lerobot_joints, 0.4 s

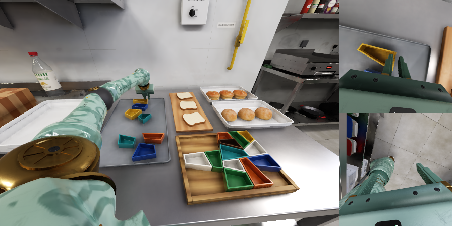R joints 170 72 -130 128 -104 125 -172, 348 -329 1087, 0 0 -100, -1 -100 0, 110. L joints 82 72 -63 50 88 -80 -125, 523 753 924, 29 39 -88, 80 -59 0, 15. Torso joints 252. Base. Head 50 34. Camera 160 68 1305, 53 64 -56, 77 -64 0
{"right_j1.pos": 169.5, "right_j2.pos": 72.4, "right_j3.pos": -129.5, "right_j4.pos": 127.8, "right_j5.pos": -103.8, "right_j6.pos": 124.8, "right_j7.pos": -172.0, "right_grip.pos": 100, "left_j1.pos": 81.6, "left_j2.pos": 71.8, "left_j3.pos": -62.7, "left_j4.pos": 49.8, "left_j5.pos": 87.8, "left_j6.pos": -79.8, "left_j7.pos": -124.7, "left_grip.pos": 14, "t1.pos": 251.5, "forward.pos": 0.0, "left.pos": 0.0, "turn_left.pos": 0.0, "pan.pos": 50.3, "tilt.pos": 33.9}

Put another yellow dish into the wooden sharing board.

{"right_j1.pos": 169.5, "right_j2.pos": 72.4, "right_j3.pos": -129.5, "right_j4.pos": 127.8, "right_j5.pos": -103.8, "right_j6.pos": 124.8, "right_j7.pos": -172.0, "right_grip.pos": 100, "left_j1.pos": 78.9, "left_j2.pos": 71.6, "left_j3.pos": -63.0, "left_j4.pos": 49.4, "left_j5.pos": 87.5, "left_j6.pos": -76.5, "left_j7.pos": -125.2, "left_grip.pos": 14, "t1.pos": 251.5, "forward.pos": 0.2, "left.pos": 0.1, "turn_left.pos": 0.0, "pan.pos": 50.3, "tilt.pos": 34.0}
